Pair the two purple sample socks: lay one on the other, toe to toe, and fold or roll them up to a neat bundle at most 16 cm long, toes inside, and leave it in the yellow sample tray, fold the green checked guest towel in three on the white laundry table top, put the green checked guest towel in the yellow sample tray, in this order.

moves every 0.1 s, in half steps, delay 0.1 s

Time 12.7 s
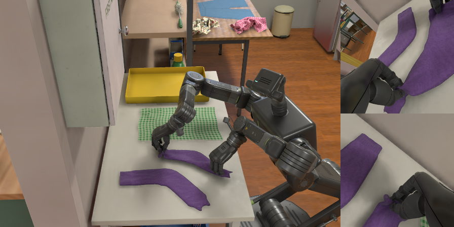C535 R483762556495600500400495503000t515537625i523549625m505549625r488548622l473549610e525724633 L543762524499600500589501545000t515463625i523450626m506451626r488453622l472451609e600700465

R469472467499490518500 L472472479
R477482478500492515500 L481482485500496500500
R490490491499496510500 L492490492500496500500
hold
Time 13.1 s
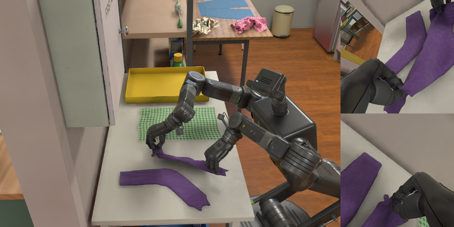C535 R478758550485599500401485497000t515537625i523549625m505549625r488548622l473549610e525723629 L538758521500600500587500548000t515463625i523450626m506451626r488453622l472451609e601700465

R501498502
L501500502
hold
hold
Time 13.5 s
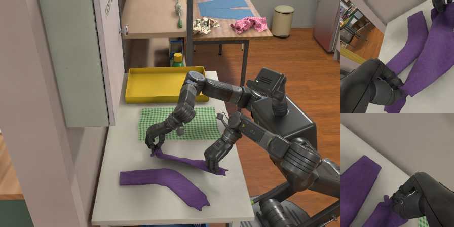C535 R478758550484599499401484498000t515537625i523549625m505549625r488548622l473549610e525723629 L538758521500600500587500549000t515463625i523450626m506451626r488453622l472451609e601700465

hold
R501500502 L501498502
hold
hold
hold
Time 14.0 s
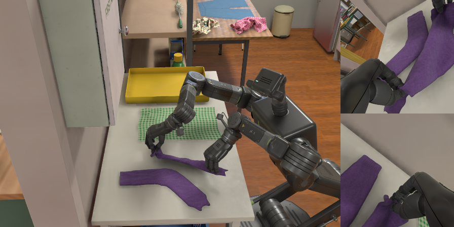C535 R478759550484599499401484498000t515537625i523549625m505549625r488548622l473549610e525723630 L538758521500600500587500549000t515463625i523450626m506451626r488453622l472451609e601700465

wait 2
R493500494500500502500 L493500496
R480502482501498504500 L483500487
R461504465500496508500 L468502473500498500500
R446504451499496512500 L456504462500496500500e490520491
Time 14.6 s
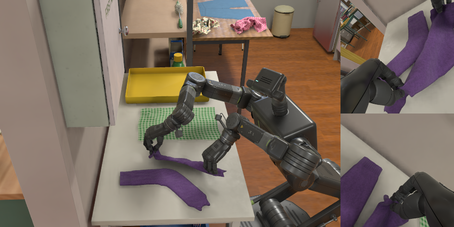C535 R473759547482598499402482496000t515537625i523549625m505549625r488548622l473549610e525724626 L535759518500600500587500549000t515463625i523450626m506451626r488453622l472451609e600701464

R438504443498494516500 L447506458500494502500e486524490
R433506440498494518500 L445506455500494502500e484524492
R434504442498494518500 L448504454
R442508442498494516500 L452508453498496501500
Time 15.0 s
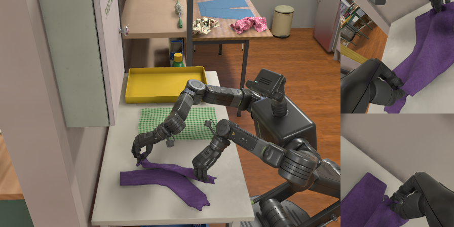C535 R460761535472596498404472493000t515537625i523549625m505549625r488548622l473549610e526728613 L524760509500600500585500552000t515463625i523450626m506451626r488453622l472451609e598706462

R458516446499496512500 L466518456
R473524450500498508500 L478526457500498502500
R488528456 L490530458
R497528462 L497532462
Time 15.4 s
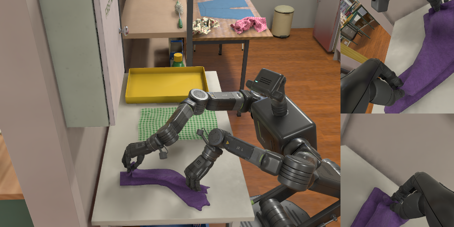C535 R453766523467594497406467491000t515537625i523549625m505549625r488548622l473549610e528733600 L518766498499600500585501553000t515463625i523450626m506451626r488453622l472451609e598710459

R501524473 L501526473
R500516484498500501500 L502516484
R502508492 L501506494
hold
